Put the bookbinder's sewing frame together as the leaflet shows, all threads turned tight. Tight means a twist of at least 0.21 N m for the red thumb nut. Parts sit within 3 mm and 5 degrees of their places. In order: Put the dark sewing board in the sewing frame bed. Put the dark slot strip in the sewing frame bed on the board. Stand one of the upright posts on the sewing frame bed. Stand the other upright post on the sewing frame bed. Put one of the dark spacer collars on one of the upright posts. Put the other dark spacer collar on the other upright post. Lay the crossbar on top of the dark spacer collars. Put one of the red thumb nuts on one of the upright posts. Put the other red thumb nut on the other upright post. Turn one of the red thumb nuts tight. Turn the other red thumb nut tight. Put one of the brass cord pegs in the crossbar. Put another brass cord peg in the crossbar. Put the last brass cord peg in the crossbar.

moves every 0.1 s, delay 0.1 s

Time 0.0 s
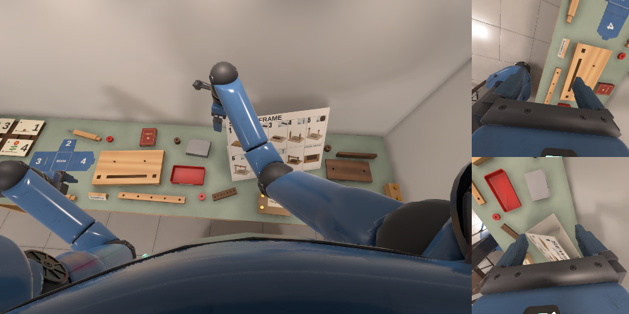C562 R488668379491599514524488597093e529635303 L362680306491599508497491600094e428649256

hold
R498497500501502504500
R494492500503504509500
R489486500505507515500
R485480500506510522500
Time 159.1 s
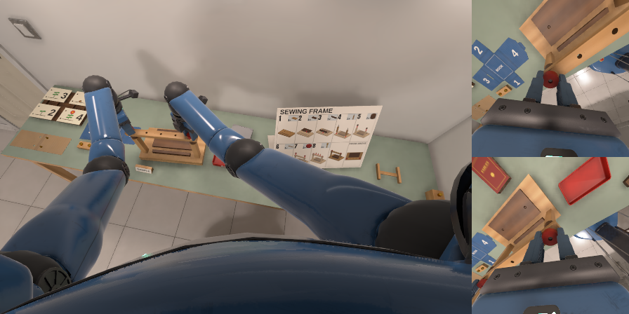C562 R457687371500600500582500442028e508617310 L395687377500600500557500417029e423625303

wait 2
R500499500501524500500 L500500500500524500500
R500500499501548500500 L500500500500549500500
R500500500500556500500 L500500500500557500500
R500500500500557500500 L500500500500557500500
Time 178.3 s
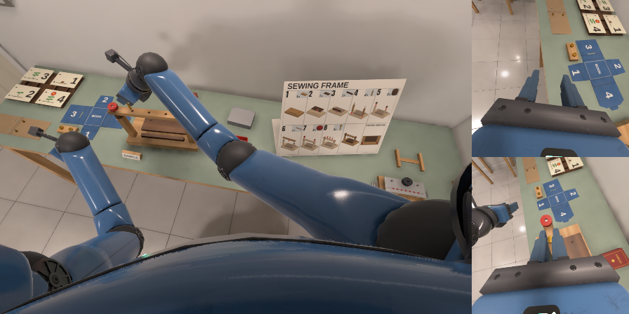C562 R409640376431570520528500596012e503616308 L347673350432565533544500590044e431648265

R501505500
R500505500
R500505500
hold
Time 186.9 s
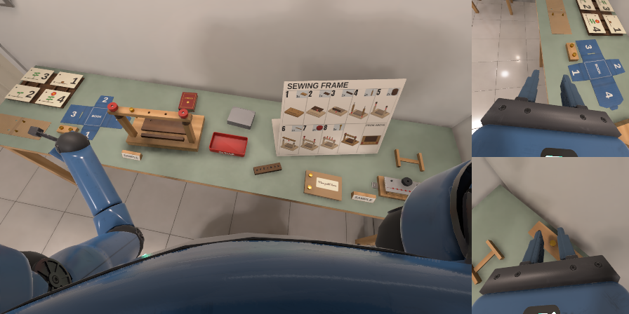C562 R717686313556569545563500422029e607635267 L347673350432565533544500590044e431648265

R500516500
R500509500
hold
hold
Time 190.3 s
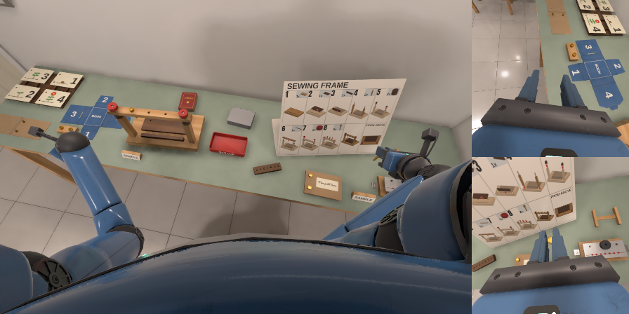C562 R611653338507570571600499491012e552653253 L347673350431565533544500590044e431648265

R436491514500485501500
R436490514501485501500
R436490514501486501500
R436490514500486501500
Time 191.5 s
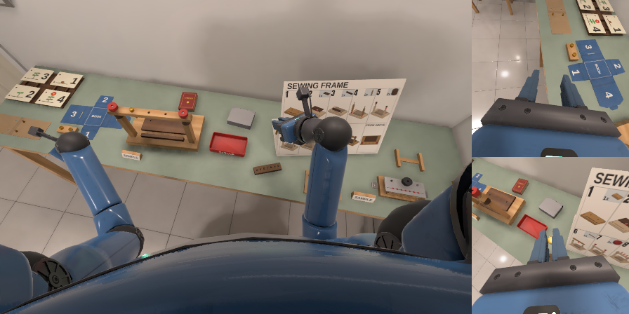C562 R527640355463570561586500552012e553652262 L347673350431565533544500590044e431648265

R436490513500486501500
R435490513500485501500
R436490513500485501500
R436490512500486500500
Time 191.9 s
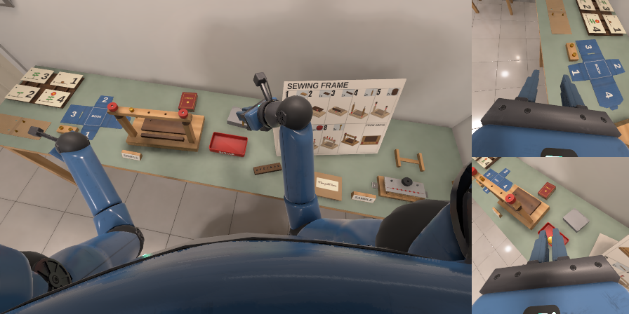C562 R499636360451570552573500569012e546649277 L347673350431565533544500590044e431648265

R436490512500486500500
R436490513500486501500
R436489512500486501500
R436489512501486501500
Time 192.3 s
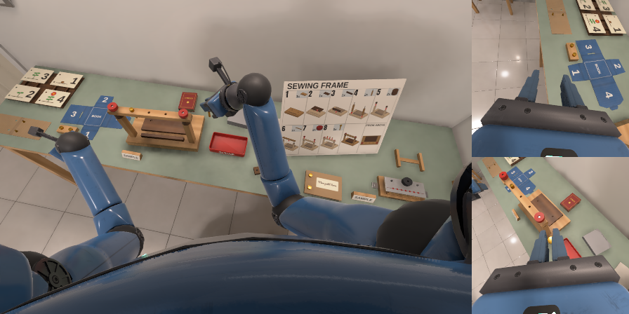C562 R472632366441570540557501582012e533642291 L347673350431565533544500590044e431648265

R437490512501486501500
R437490512500486501500
R439493511500486500500
R449507509500488500500
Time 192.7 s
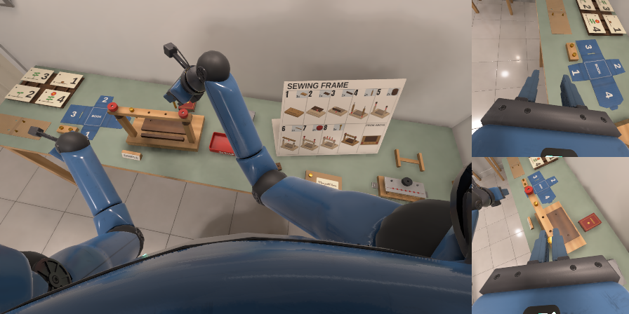C562 R444627371434570527538501592012e519631303 L347673350431565533544500590044e431648265

R463521507500492501500
R480524504501496501500
R493521501
R499513500
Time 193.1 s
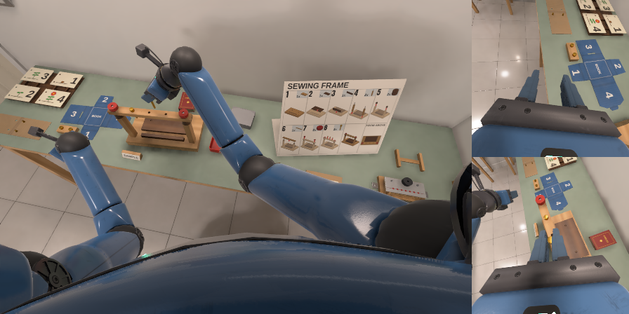C562 R431635373431570520529500596012e516628303 L347673350432565533544500590044e431648265

hold
R500500500
hold
hold
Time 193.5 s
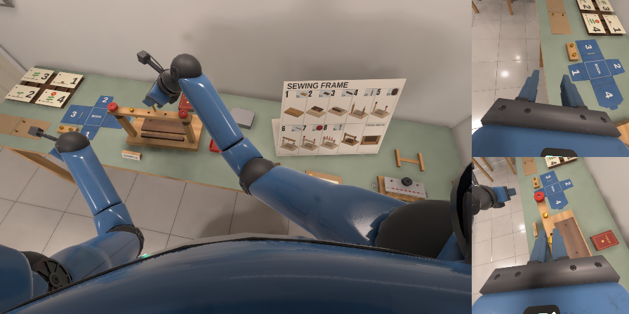C562 R431638373431570521529500596012e516629303 L347673350432565533544500590044e431648265

hold
R491500502
R482501504
R482502503
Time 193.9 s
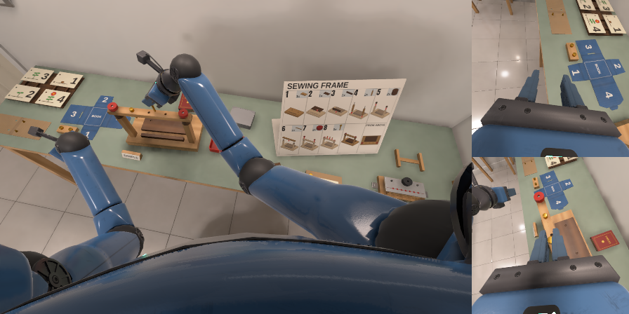C562 R428638374431570520529500596012e514627304 L347673350431565533544500590044e431648265

R488503502500500501500
R495503501
R499503500
R501504500
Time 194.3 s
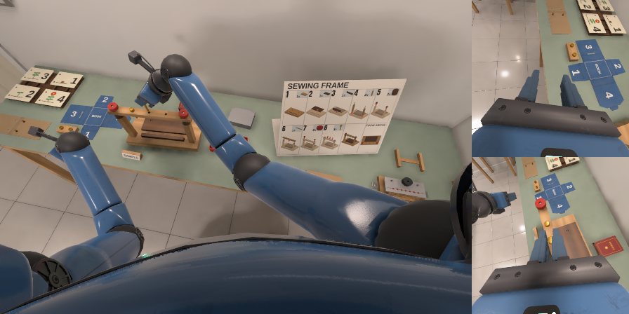C562 R424639375431569520528500596012e513625305 L347673350432565533544500590044e431648265

R501504500
R500505500
R500506499
R500504499
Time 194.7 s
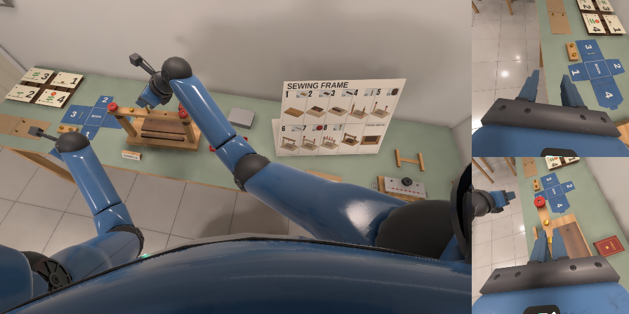C562 R424642375431569520529500596012e513626304 L347673350432565533544500590044e431648265

hold
hold
R500508500
R500518500
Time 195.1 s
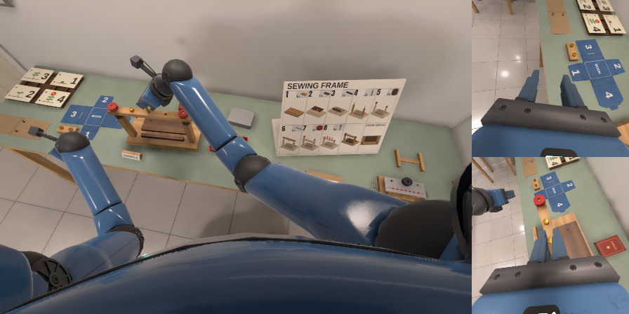C562 R424643375431569520529500596012e513626304 L347673350432565533544500590044e431648265

R500521500
R500517500
R501510500
R501503499
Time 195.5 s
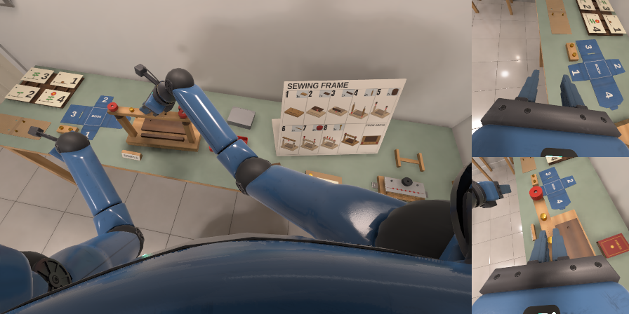C562 R424651375431569520528501596012e514628303 L347673350432565533544500590044e431648265

hold
hold
R500500500500500499513
hold
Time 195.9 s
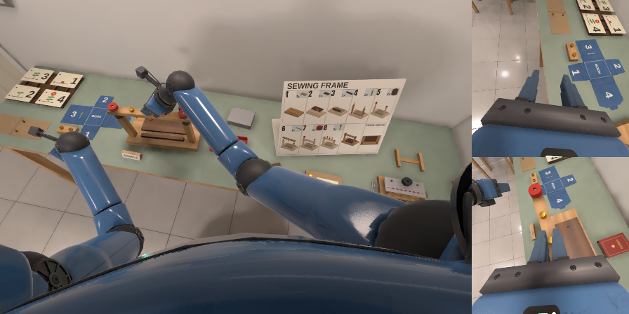C562 R424651375431569520529500596012e514628303 L347673350432565533544500590044e431648265

hold
hold
hold
hold
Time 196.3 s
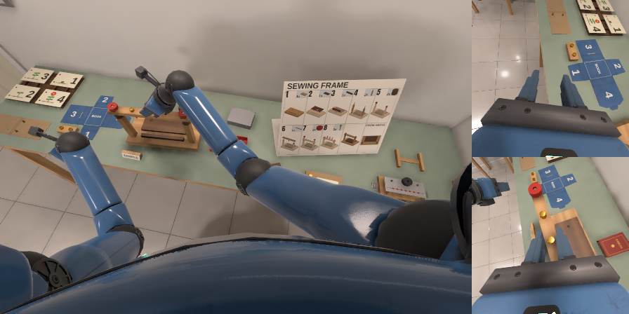C562 R424651375431570520529500596025e514628303 L347673350432565533544500590044e431648265

R501498499
R508488498500500501500
R516477496
R521469496500502501500
R526468496499504500504
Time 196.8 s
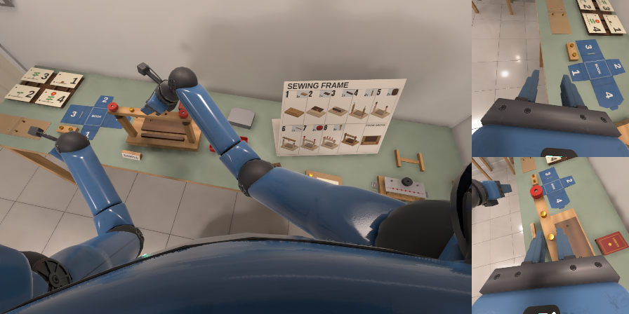C562 R428644373430569521529500596025e517630302 L347673350432565533544500590044e431648265

R542483497499509500500
R557500497500514500500
R565509497500515500500
R567510497500516500500
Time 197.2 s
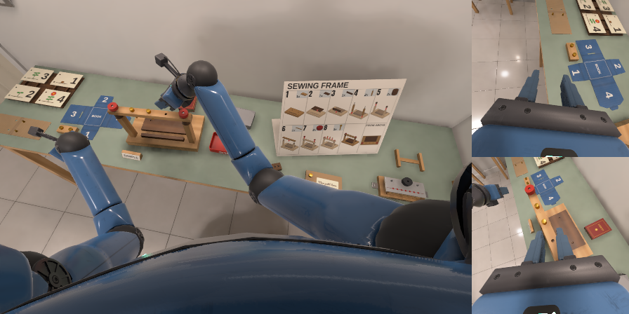C562 R449639372434569531544501590029e528639294 L347673350432565533544500590044e431648265

R567510496499516500500
R567510496499516500500
R566510497500516499500
R567511497500516499500
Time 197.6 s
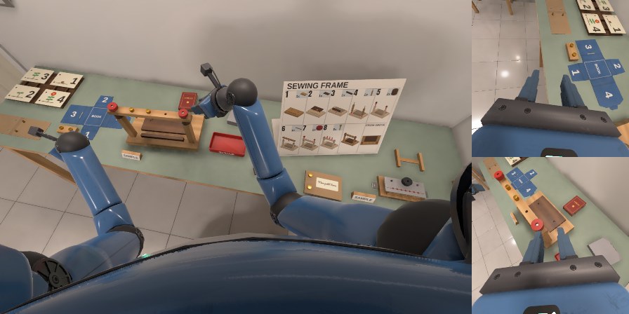C562 R478643371443569546564502577029e541648282 L347673350432565533544500590044e431648265

R567511497499516500500
R568510497499517500500
R568510496500517499500
R568510496500516499500
